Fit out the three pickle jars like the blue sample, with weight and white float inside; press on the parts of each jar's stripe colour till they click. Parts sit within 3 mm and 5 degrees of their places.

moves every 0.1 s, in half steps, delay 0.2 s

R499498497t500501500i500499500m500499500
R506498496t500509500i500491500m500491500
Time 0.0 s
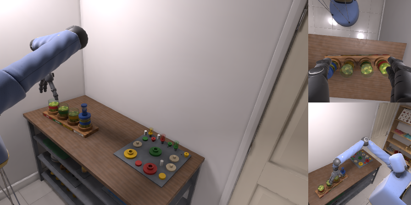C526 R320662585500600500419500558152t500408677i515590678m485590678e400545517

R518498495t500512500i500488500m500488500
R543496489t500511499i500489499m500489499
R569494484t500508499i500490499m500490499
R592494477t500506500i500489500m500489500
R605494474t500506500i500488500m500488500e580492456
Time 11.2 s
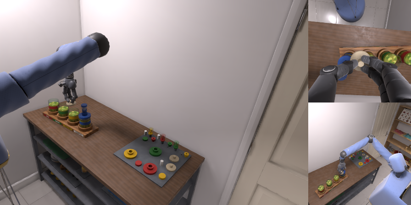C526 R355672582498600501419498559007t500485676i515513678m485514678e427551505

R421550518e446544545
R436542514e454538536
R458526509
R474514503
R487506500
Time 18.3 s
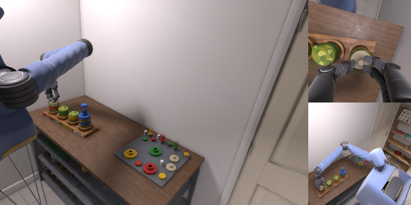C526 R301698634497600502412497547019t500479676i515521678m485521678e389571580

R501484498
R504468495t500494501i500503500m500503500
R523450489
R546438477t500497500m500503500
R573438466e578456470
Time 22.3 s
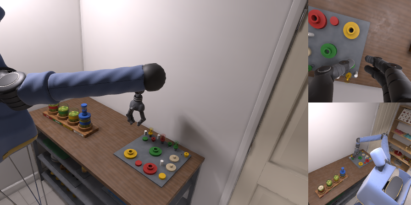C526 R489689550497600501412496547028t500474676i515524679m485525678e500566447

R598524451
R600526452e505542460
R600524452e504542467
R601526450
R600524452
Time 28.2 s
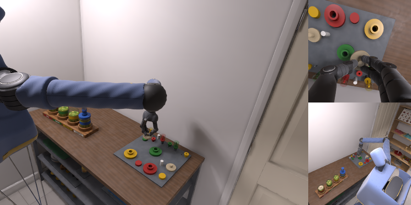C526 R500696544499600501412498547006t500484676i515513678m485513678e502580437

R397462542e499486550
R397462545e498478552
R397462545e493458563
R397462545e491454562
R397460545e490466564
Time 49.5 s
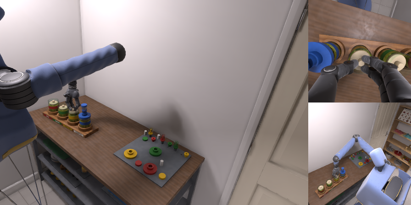C526 R356699601497600501412497547006t500486676i515515679m485514678e445568554

R496502498t500499500i500501500m500501500
R498498499t500498500i500502500m500502500
R498494499t500500499i500501500m500501500
R498488499t500499500i500501500m500502500
R496484498t500494500i500505500m500506500e502488496
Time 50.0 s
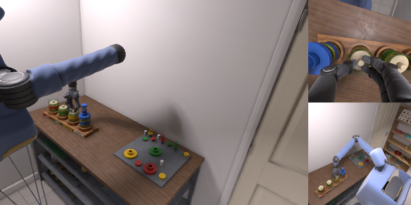C526 R356699601497600501412497547010t500484677i515517679m485516678e446569554

Rm500505500
R496494500i500504499
Ri500501499
hold
R498494499
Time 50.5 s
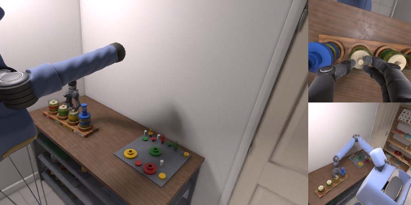C526 R356697601497600501412497547021t500478677i515521678m485521678e445567554

R498484499
R499468497t500495500i500504500m500505500
R502440496t500487500i500513500m500513500
R506416492t500486500i500514500m500514500e514444474
R518400484e523432460
R534398474t500496500e536436446
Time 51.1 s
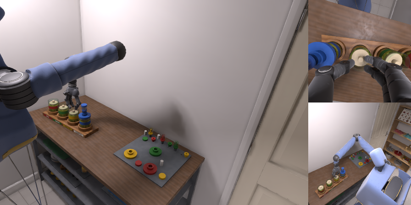C526 R357686600497600502412497547042t500467677i515531678m485531678e447559550

R554412459e552448431
R570430449e563458421
R581454440e571474414
R587472437e575488409
R590490434e574502407
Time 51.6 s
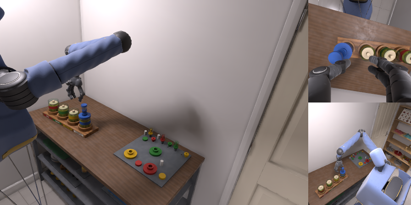C526 R372666590497600502412496547050t500463677i515536678m485536678e461546532

R590498434e573508404
R590508434e569516404
R590516434e568522401
R588524433e563530402
R588526433e558530399
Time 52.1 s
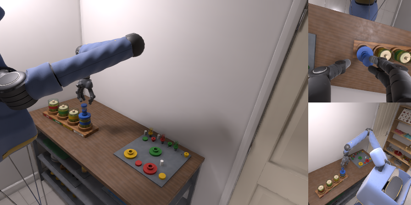C526 R394666575497600502412496547050t500463677i515536678m485536678e479548507

R588528433e553532397
R588526435e550534393
R586528434e543536392
R588528435e538536390
R588528435e536542384
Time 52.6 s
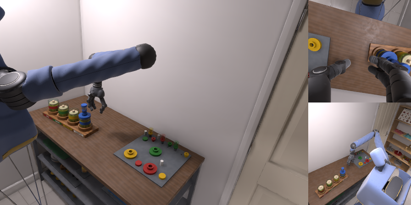C526 R421674556497600502412496547050t500463677i515536678m485536678e493556479

R588528435e529542386
R588528435e522540387
R588530435e517542387
R587528437e513544387
R588528435e506546392
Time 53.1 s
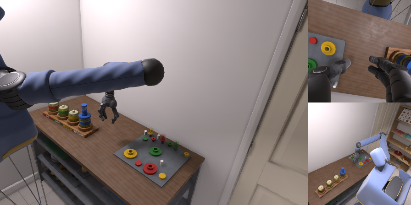C526 R445683539496600502412496547050t500463677i515536678m485536678e500566449

R588528435499502497500e502544391
R588528435e497544397
R588528435e493544402
R588528435e489542405
R587528437e486542412
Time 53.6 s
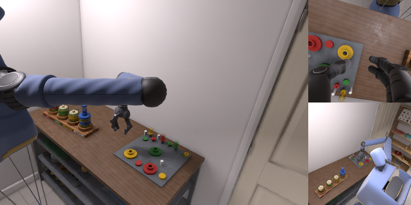C526 R469691523497600501412496547050t500463677i515536678m485536678e500577422

R587528437e484540415
R588528435e482538425
R588528435e481534427
R588528435
R587532437
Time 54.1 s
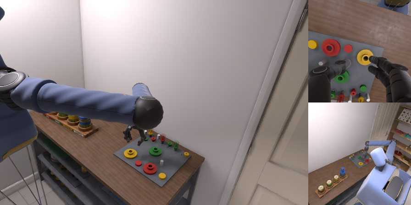C526 R493699506496600501412496547050t500463677i515536678m485536678e496587400

R583540439
R576550445
R557558458
R535558472
R514544489
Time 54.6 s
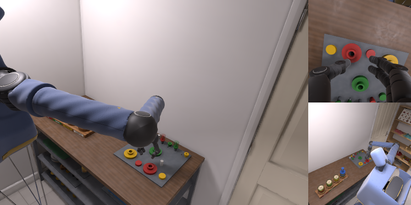C526 R514712492496600501412496547050t500463677i515536678m485536678e493593390

R502528496
R496512500
R496504498
hold
hold
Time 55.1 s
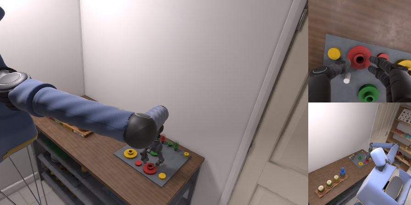C526 R516719490497600501412497547050t500463677i515536678m485536678e493594391

hold
hold
hold
R496496503
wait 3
R496506498
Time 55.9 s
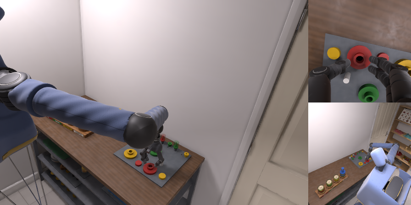C526 R516719491497600501412497547050t500463677i515536678m485536678e493593391

R496518498
R496522498
R498520499
R497512501
R496504500t500504500i500496500m500496500
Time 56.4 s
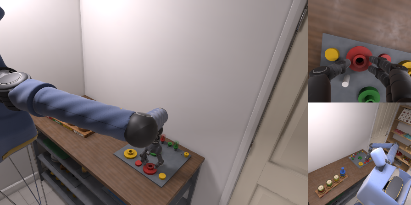C526 R516724490497600501412497547050t500463677i515536678m485536678e494594393

R496500498t500511500i500488500m500488500e500508500
R496500498t500505499i500497500m500497500
R496500498t500502500i500498500m500499500
R498500499t500502500i500499500m500499500
Rt500509498i500492499m500492499
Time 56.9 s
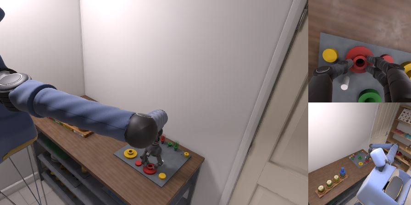C526 R516726490497600501412497547038t500470676i515530678m485530678e494595393

Rt500516495i500487497m500487497
R496498500t500515495i500487496m500489497
Rt500513496i500488497
Ri500489497m500492498
hold
hold
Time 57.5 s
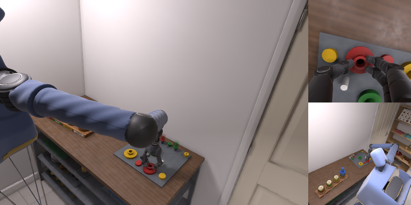C526 R516726491497600501412497547031t500473676i515527678m485526677e494595393

hold
R498498499
R497498496
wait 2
Rt500514496i500488497m500490498
Rt500512496i500489497m500492498
R497492501t500515495i500487496m500490497
R497480501t500517494i500486496m500488496
R490458507t500515495i500487496m500489497
R476432513t500512496i500489497m500492497
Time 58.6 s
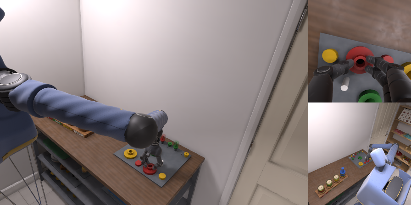C526 R516725490497600501412497547031t500473676i515527678m485525678e493595393

R457420526t500513496
R437422541t500515495i500487496m500490497
R423434552t500517495i500486496m500488497
R416444558t500518494i500485495m500488496
R412452561
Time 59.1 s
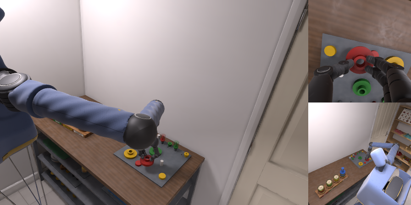C526 R504707498498600502412497547031t500473676i515527678m485525677e494593393

R410458560t500517494
R408460561
R408460561
R408462561
R410462562
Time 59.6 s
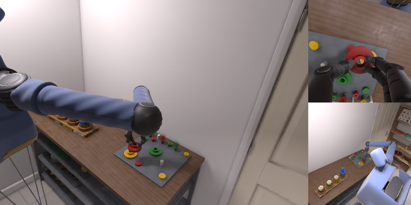C526 R483698512498600501412498547030t500473676i515527678m485525677e499587409

R408460561t500515495i500487496m500490497e514470579
R408460561t500516495i500486496m500488497e510462586
R407460563t500517494i500485496e505448597
R408462561e501448598
R408460561m500488496e497452596
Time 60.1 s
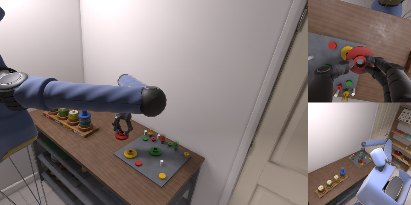C526 R460688528498600501412498547031t500473676i515527678m485525678e502577434

R409460559e489440599
R409460559t500515495i500486496m500489497e481434602
R410460562t500517494i500485495m500488496e480450601
R408462561e479466598
R408460561e476466595
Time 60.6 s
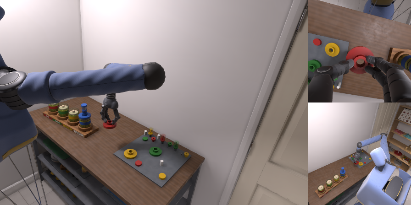C526 R434678545498600501412498548031t500473676i515527678m485525678e498561463

R409462559t500512496i500489497m500492498e469466596
R409460559e462464595
R408462561t500513496e458468595
R408464561t500512496e458476591
R407470563e456480590
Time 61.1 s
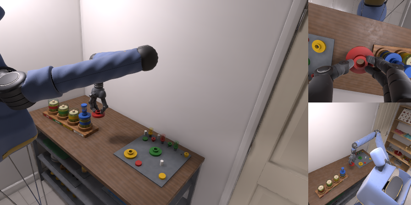C526 R413670559498600501412498547031t500473676i515527678m485526678e488551491

R407476563502498501500e449482591
R405480562e444484593
R402484563e440490591
R402490563e438496590
R404496564e435500587
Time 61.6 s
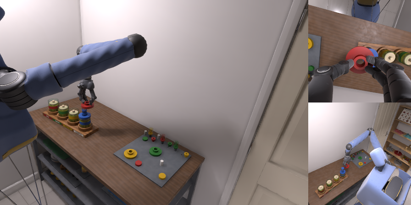C526 R389663576498600501412498547031t500473676i515527678m485526678e472544517

R405500562e432504585
R405508562t500514496i500487497m500490497e431510582
R405512562t500513496i500488497m500491497e427514581
R405516562t500515495i500487496m500489497e427518576
R405520562t500517494i500485495m500488496e423522575
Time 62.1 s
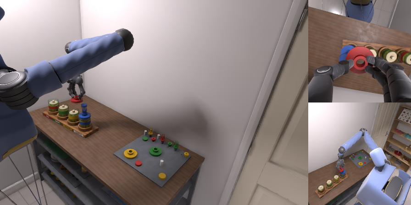C526 R362665594498600501412498547031t500473676i515527678m485525678e452545540

R405522562e421526571
R406524560e420526567
R408526561m500488496e418528563
R408524561e415528560
R408524561e412530556
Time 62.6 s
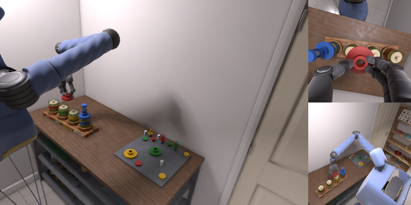C526 R338671610498600500412498547031t500473676i515527678m485525677e429550559

R408526561e408528552
R407526563
R408526561
R409528559
R420534553e411534534
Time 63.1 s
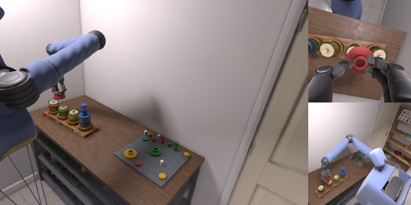C526 R314678626498600500412498547030t500473676i515527678m485525677e404557573

R439540542e426530525
R461538526e457534517
R482528509e482528509
R497516501
R504508497t500512496i500489497m500492498
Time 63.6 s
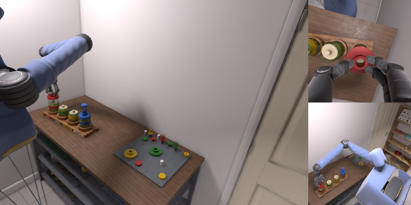C526 R300687636498600500412498547030t500473676i515527678m485525677e388565579

hold
hold
R499498497
hold
hold
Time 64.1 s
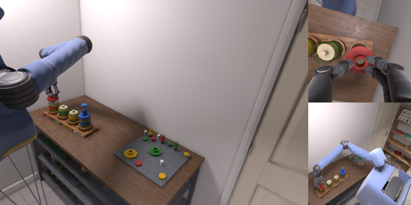C526 R300689636498600501412497547031t500473676i515527678m485525678e388566579

hold
hold
R502498496
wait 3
R497502496499500502500
R497508496
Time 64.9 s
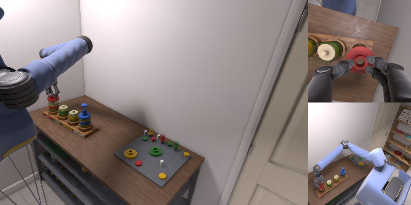C526 R300689635497600501412497547031t500473676i515527678m485525678e389566579

R499512497499500502500
R499514497
R499512497
R499512497
R499514497
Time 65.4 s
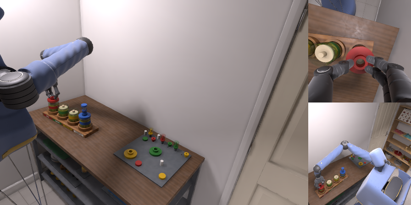C526 R300693635496600501412496547031t500473676i515527678m485525678e389569579

R499516497
R499516497
R499520497t500513496i500487496m500490497
R499520497t500515496i500486496m500489497
Rt500518494i500486496m500488496
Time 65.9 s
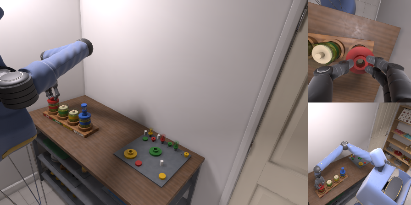C526 R300695635496600501412496547030t500473676i515527678m485525677e389571579

Ri500485496m500487496
hold
R499516497t500513496i500489497m500490497
R499508497t500504499i500496499m500497499
R499502497t500499500i500501500m500501500
R499498497t500498500i500502500m500502500
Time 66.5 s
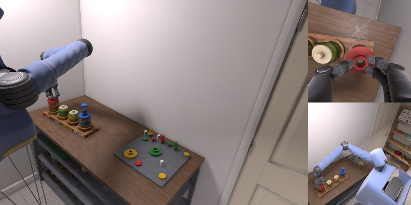C526 R300695635497600501412497547032t500473675i515528678m485526677e389571579

Rt500497500i500503500m500503500
R497496496t500496500i500504500m500504500
R497494496t500493501i500505500m500506500
R499484497t500493501i500503500
R502472496i500502500m500504501e504478495
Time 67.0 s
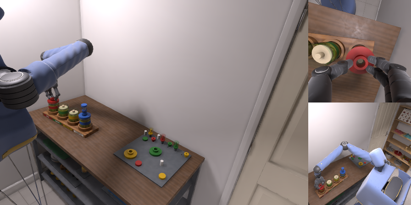C526 R300694635496600501412497547044t500467676i515534678m485532677e389570579

R512450492i500501500
R529436485
R557438472
R585450460
R599462453e600470460
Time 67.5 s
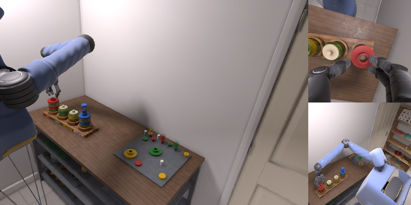C526 R309682631497600501412496547049t500464676i515535678m485535678e397562576

R600472452e600472456
R600478452e596478454
R600478452e593480451
R600478452
R598478451
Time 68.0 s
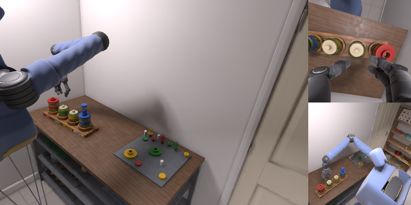C526 R333676620496600502412496547049t500464676i515535678m485535678e423554564

R599478453
R599478453e582484437
R597478453e580484433
R595478452e577484430
R597482453e577488425
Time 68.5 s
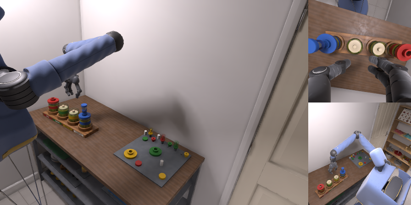C526 R362670607496600501412496547049t500464676i515535678m485535678e446549547

R600486452e573492424
R600490452e575500420
R600492452e568500419
R600498452e564504419
R599500453e563508417
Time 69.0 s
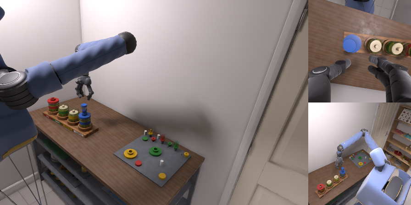C526 R389667595496600501412496547049t500464676i515535678m485535678e466547526

R600506452e559512415
R598510451e558514412
R597514453e552518416
R597520453e550522417
R597524453e545526417
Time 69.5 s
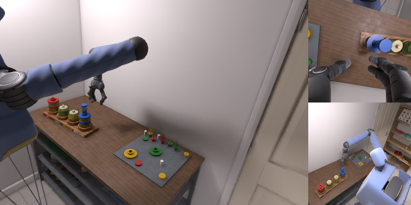C526 R415670583496600501412496547049t500464676i515535678m485535678e482550503

R597528453e543530416
R594530453e537528420
R594530453
R594530453
R594532453
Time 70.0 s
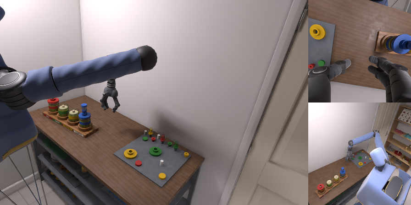C526 R442678571496600501412496547049t500464676i515535678m485535678e492556482

R594532453e523528427
R594530453e519526431
R594528455502502496500e516528432
R594532453e515528430
R594532453e512528437
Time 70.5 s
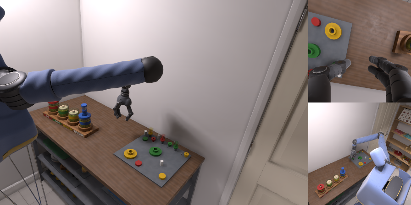C526 R465686561496600501412496547049t500464676i515535678m485535678e499564462

R594530453e510528441
R595530452e507528446
R594530453e506526450
R596530454e505530456
R594532453e506544454
